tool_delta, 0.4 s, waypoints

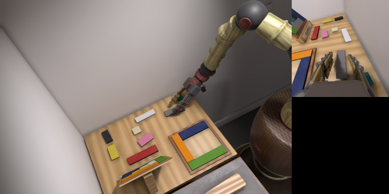R -4 1184 824, -68 65 -32, -31 14 94, 55. Base. Camera 1239, -12 79 60, 99 14 0

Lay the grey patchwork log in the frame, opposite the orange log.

R486501515499500501500 B500500500
